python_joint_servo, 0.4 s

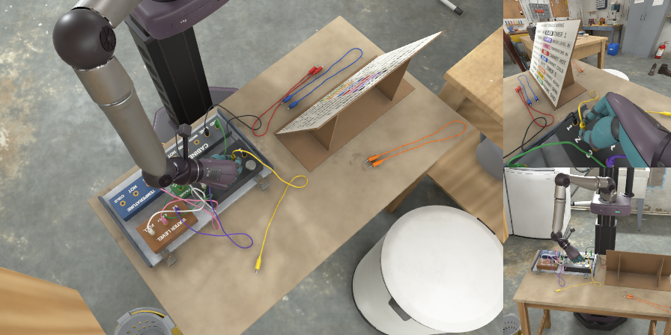R joints 52 75 13 89 43 52 -101, 416 -114 76, -32 54 -78, 86 52 1, 1, tips 13 33 125, 16 56 126, 7 44 67, -10 42 60, -21 40 54. Torso joints 862. Base. Camera 845 -332 1149, -33 21 -92, 63 77 -5
arm.servo_j([0.903, 1.308, 0.224, 1.550, 0.750, 0.910, -1.764])
arm.gripper.move(0.001)
arm.move_thumb(0.013, 0.033, 0.125)
arm.move_index(0.016, 0.056, 0.126)
arm.move_middle(0.007, 0.044, 0.067)
arm.move_ring(-0.010, 0.042, 0.060)
arm.move_little(-0.021, 0.040, 0.054)
torso.move(0.862)
base.move(0.000, 0.000, 0.000)

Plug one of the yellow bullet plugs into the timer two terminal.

arm.servo_j([0.899, 1.325, 0.219, 1.531, 0.745, 0.922, -1.752])
arm.gripper.move(0.000)
arm.move_thumb(0.015, 0.041, 0.123)
arm.move_index(0.018, 0.048, 0.124)
arm.move_little(-0.021, 0.040, 0.053)
